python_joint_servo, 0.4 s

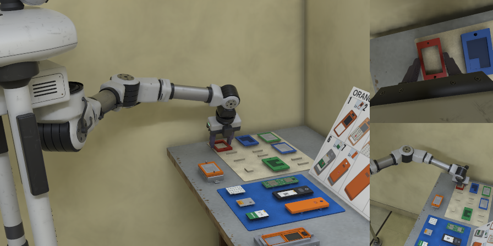R joints -44 92 106 63 109 79 -98, 897 249 20, 13 44 -89, 96 -28 0, 55. Torso joints 637. Base. Camera -154 -1206 703, 50 81 -32, 83 -55 -7
arm.servo_j([-0.763, 1.599, 1.851, 1.097, 1.904, 1.376, -1.703])
arm.gripper.move(0.055)
torso.move(0.637)
base.move(0.000, 0.000, 0.000)

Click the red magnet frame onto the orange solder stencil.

arm.servo_j([-0.869, 1.678, 1.813, 1.292, 1.889, 1.346, -1.572])
arm.gripper.move(0.043)
